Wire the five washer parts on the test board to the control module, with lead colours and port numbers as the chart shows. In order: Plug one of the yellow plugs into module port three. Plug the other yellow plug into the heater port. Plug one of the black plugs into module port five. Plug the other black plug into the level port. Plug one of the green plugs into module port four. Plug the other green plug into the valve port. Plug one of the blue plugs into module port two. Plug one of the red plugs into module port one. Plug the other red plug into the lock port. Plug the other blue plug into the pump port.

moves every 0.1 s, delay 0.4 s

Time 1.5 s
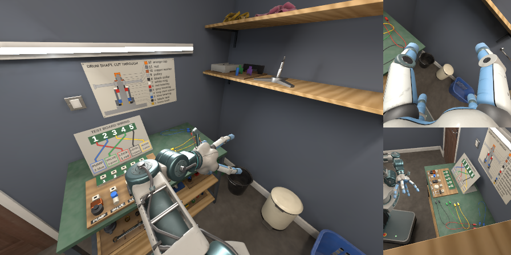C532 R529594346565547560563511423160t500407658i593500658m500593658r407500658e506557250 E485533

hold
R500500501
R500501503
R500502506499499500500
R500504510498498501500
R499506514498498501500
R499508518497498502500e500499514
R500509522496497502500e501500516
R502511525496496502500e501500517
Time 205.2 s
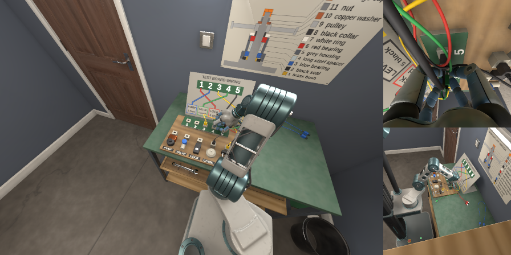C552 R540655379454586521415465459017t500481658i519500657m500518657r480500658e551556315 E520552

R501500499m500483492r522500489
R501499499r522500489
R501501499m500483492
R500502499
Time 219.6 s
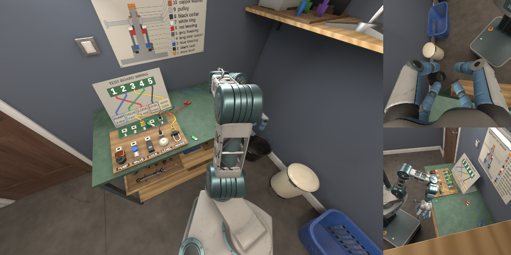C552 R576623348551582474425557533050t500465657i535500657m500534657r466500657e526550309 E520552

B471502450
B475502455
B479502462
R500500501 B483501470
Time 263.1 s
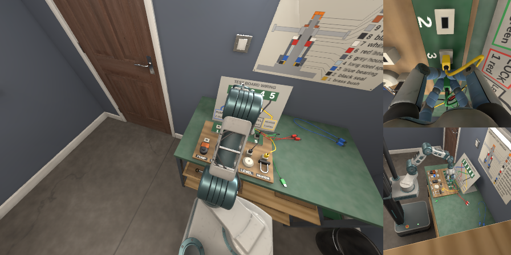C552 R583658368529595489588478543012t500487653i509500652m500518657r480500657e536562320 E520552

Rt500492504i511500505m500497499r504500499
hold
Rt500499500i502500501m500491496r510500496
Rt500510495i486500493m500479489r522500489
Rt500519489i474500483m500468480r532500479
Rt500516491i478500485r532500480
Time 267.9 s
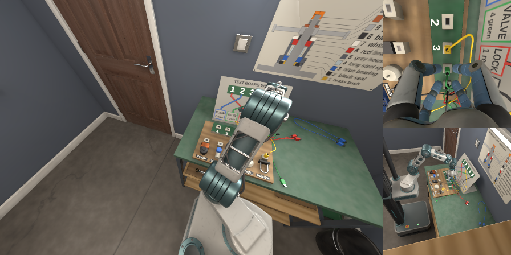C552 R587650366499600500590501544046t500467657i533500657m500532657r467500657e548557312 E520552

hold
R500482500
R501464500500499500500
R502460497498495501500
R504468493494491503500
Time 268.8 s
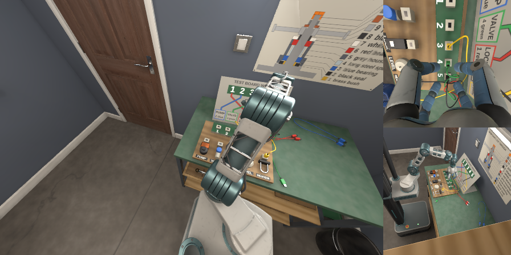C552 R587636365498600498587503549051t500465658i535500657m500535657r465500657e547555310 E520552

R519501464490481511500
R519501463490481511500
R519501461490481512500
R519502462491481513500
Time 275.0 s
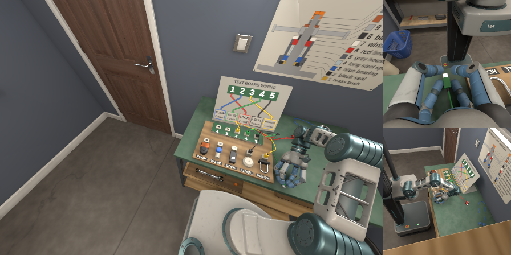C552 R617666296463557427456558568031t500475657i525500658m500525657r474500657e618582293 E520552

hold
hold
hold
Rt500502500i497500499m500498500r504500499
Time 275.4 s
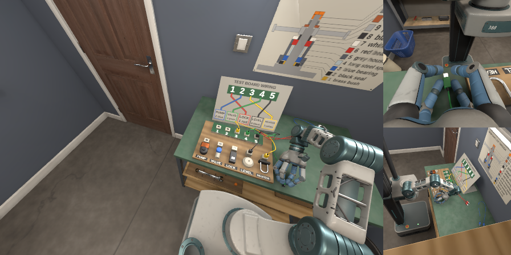C552 R618666297466556425453559565031t500475657i525500658m500525657r475500658e618586293 E520552

Rt500504498i493500497m500494497r507500497
Ri493500497r507500497
Rm500494498
hold
hold
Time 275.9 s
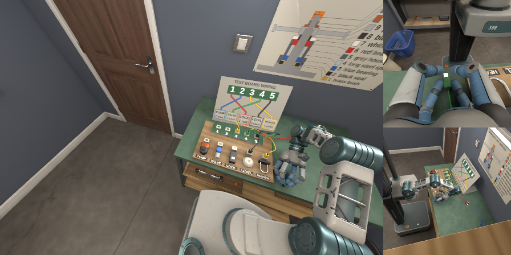C552 R618666297466556425452559565030t500476657i524500657m500525657r476500658e617586293 E520552

hold
hold
hold
hold
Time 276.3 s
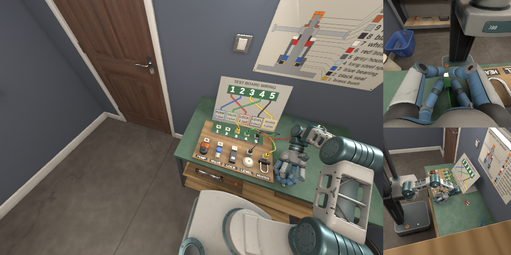C552 R618666297466556425452559565026t500479655i518500655m500524657r477500657e617586293 E520552

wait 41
R500501500
hold
Rm500495498
R500494500
R500485500
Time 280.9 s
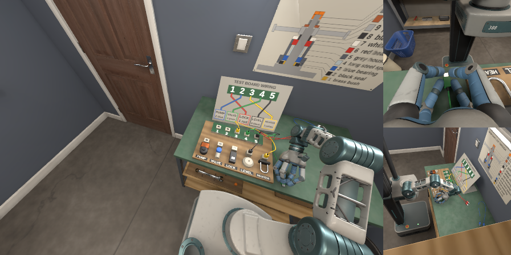C552 R618666297466556425452559565026t500479655i518500655m500524657r477500657e617586293 E520552

R500477500
R500473500
R500478500
hold
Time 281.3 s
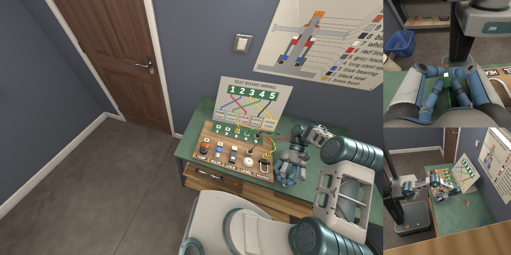C552 R618665297466556425452559565026t500479655i518500655m500524657r477500657e617586293 E520552

R500498500
Re498504498
hold
R500500500
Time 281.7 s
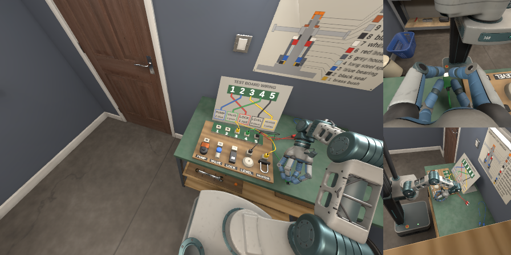C552 R618655297466557425453559566026t500479655i518500655m500524657r477500657e616578292 E520552

hold
hold
hold
hold
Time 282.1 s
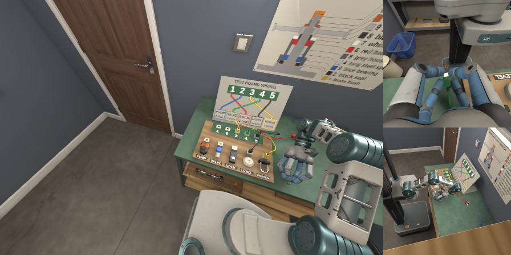C552 R618655297466556425453559565026t500479655i518500655m500524657r477500657e615578291 E520552

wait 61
R497491503499502496500
R493481505497505491500
R490475507496509486500
R490473508495513481500
R488471509494515478500
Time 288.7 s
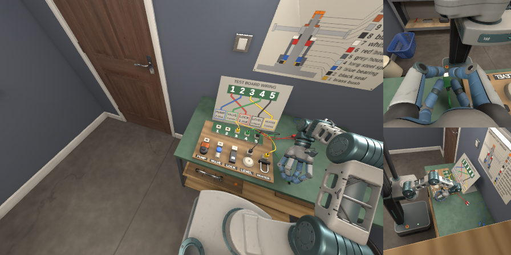C552 R618654297466556425453559565026t500479655i518500655m500524657r477500657e615578291 E520552

R485470511493516477500
R481473514493516477500
R479478516493517476500
R476483518494518476500
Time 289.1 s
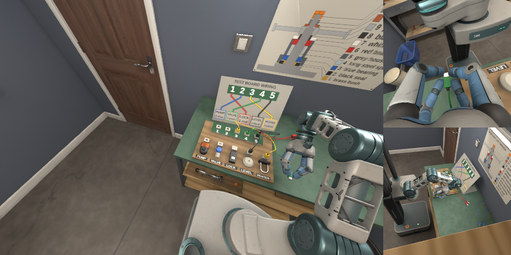C552 R614644300468560426479571567026t500479655i518500655m500524657r477500657e610571290 E520552

R474488520494518477500
R473493521495518477500
R472497522495518477500
R472499521495518478500
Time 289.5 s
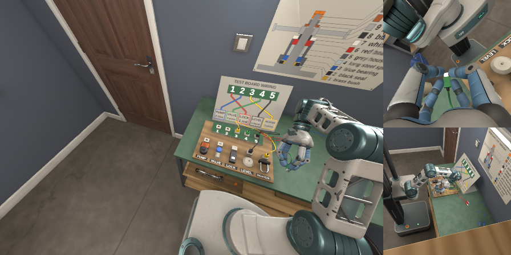C552 R606633306472563428523577559026t500479655i518500655m500524657r477500657e603565290 E520552

R472500521495518478500
R472500521496519478500
R472499522497519478500
R472499522497520478500
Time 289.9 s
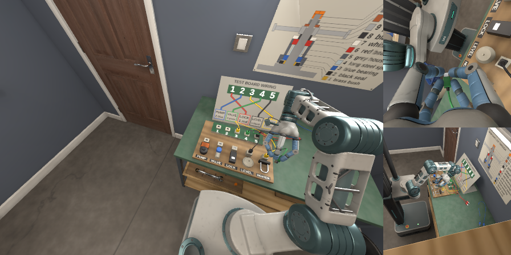C552 R594630315475567430562566542026t500479655i518500655m500524657r477500657e595563295 E520552

R472500521497520478500
R472500521497520478500
R472500521497520478500
R472500522498520478500
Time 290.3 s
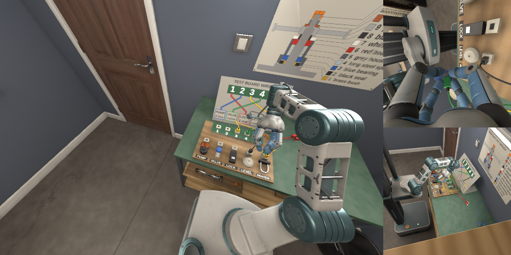C552 R582630325479571433589542516026t500479655i518500655m500524657r477500657e587563303 E520552

R471500521498521479500
R471501521498521479500
R472504521499521479500
R473509520499521479500
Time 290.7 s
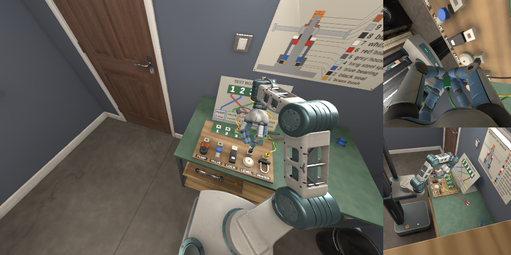C552 R569631334483574435598510486026t500479655i518500655m500524657r477500657e579563310 E520552

R475513519499522480500
R477518518500522480500
R480522515500521480500e480516516
R484522511500519482500
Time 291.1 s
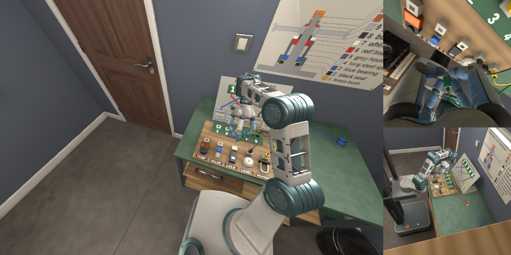C552 R557632343487577438587480456026t500479655i518500655m500524657r477500657e569564318 E520552

R488521509500516486500
R491521507501510491500
R493520505501505495500e494519506
R496512502
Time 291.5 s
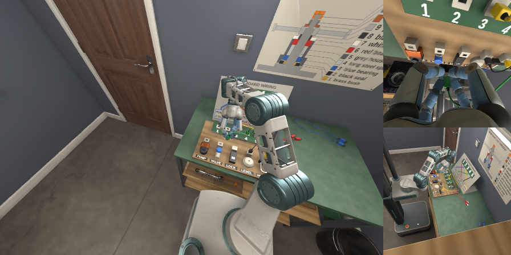C552 R548640350491580441559456432026t500479655i518500655m500524657r477500657e559570326 E520552

R499503501500501500500
hold
hold
hold
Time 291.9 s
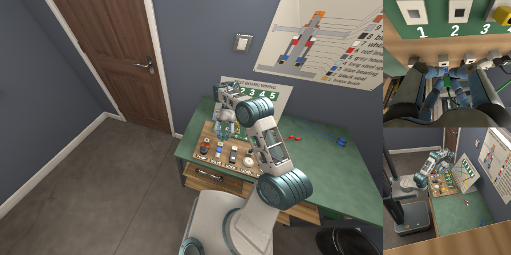C552 R544649353493581442544450425026t500479655i518500655m500524657r477500657e554578331 E520552

hold
hold
hold
hold
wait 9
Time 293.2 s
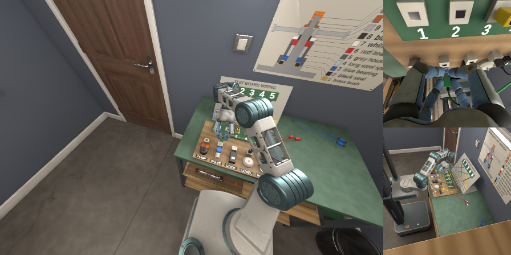C552 R544650353493581442544450425026t500479655i518500655m500524657r477500657e554579331 E520552

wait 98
R500506499
R500512499499501501500
R501513500
R500510500500501500500
R500507499e503509497
R500506500e504509496
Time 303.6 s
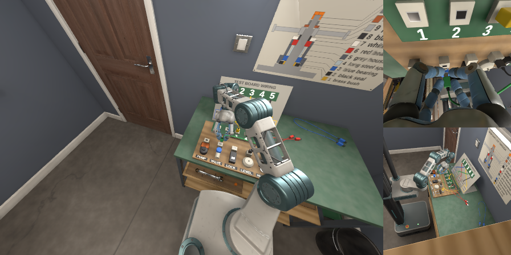C552 R544651353492581442543450425026t500479655i518500655m500524657r477500657e554580331 E520552

R501507500e501507500
R500507500e499507502
R499505500e499506501
hold
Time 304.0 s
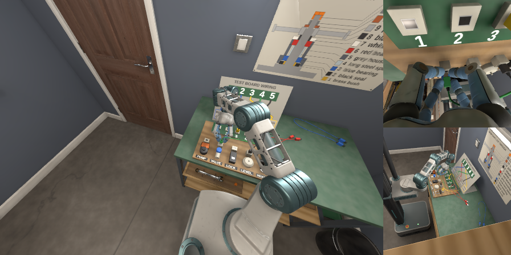C552 R544655353492581442543450425026t500479655i518500655m500524657r477500657e555584332 E520552

hold
R501500500500500500500
hold
hold
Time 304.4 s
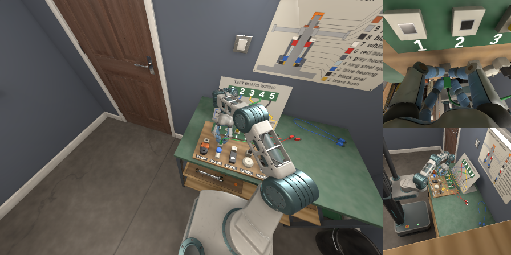C552 R544657353491581442543450425026t500479655i518500655m500524657r477500657e555587332 E520552

R500501500
hold
hold
hold
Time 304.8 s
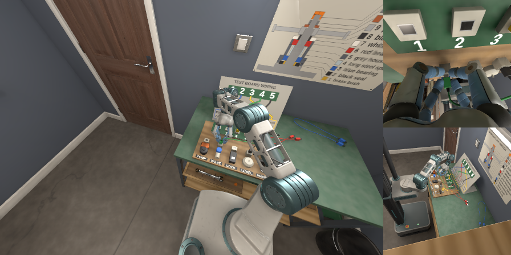C552 R544657353491581441543450425026t500479655i518500655m500524657r477500657e555587332 E520552

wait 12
Rt500505498i492500496m500487494r513500494
Rt500512494i482500490m500477488r523500488
Rt500516491i476500485m500470482r530500482
Ri482500488m500470482r530500482
R500501500501500500500t500509495i488500492r530500482
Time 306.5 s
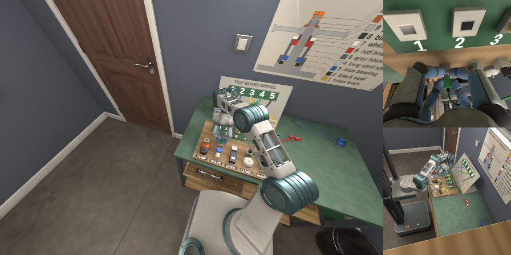C552 R544657353491581441543450425026t500479655i518500655m500524657r477500657e555587332 E520552

Rt500508496i489500493
hold
R501502500
R501503500
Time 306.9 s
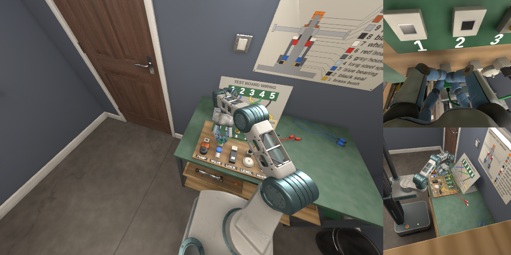C552 R544657353491581441543450425015t500488651i505500648m500522656r479500656e555587332 E520552

R501505500
R501506500
Re502505498
R501505500
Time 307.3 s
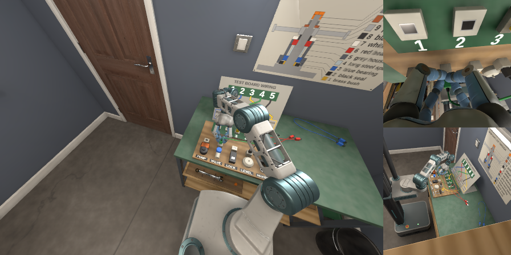C552 R544657353491581442543451424015t500488651i505500648m500522656r479500656e555587332 E520552

hold
hold
hold
hold
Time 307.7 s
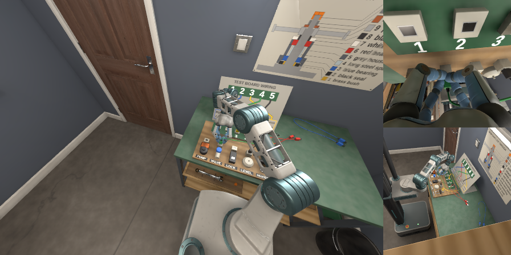C552 R544659353491581442543450425015t500488651i505500648m500522656r479500656e555589332 E520552

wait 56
R501503500t500508496i489500493m500471483r529500483
Rt500502500i498500499m500480490r520500490
R501502500t500491504i513500506m500496498r504500498
R501501500502500499500t500484505i523500508m500506501r493500501
R500496497510500498500i522500507m500508501r492500501e505501478
R498491493518499497500m500507501r492500501
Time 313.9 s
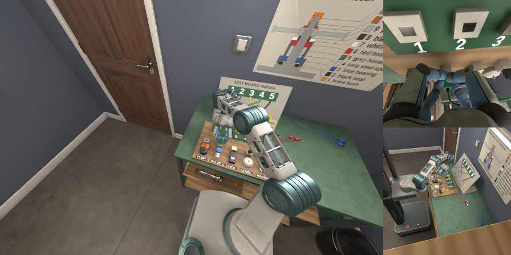C552 R544659353491581442543451425015t500488651i505500649m500522656r479500656e556589332 E520552

R497487490522499497500t500496501m500506501r495500501
R496487491523498496500r499500501e502502448
R497488491522498496500i501500501r501500500e502507443
R497487490522498497500e498509445
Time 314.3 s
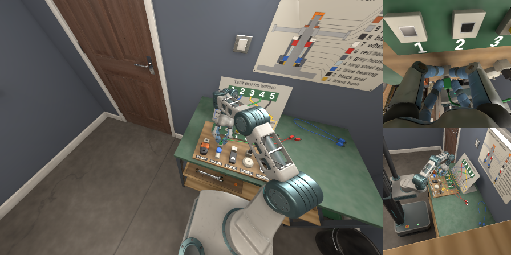C552 R544658353492584447543454422033t500475656i523500656m500526657r474500657e557589327 E520552

R496489491522498496500m500501501e491512449
R496492494517499497500e490511463
R498495497508500498500m500500501
R500499500502500499500
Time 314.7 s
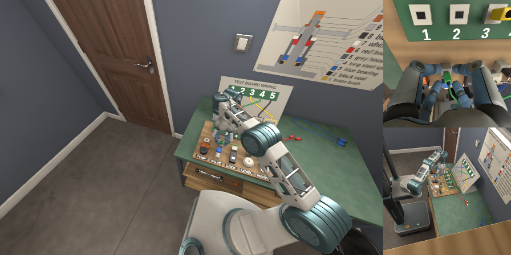C552 R543653350497597477543481412041t500471657i529500657m500531657r470500658e558589307 E520552

hold
R499500499m500499500
hold
Rm500499499
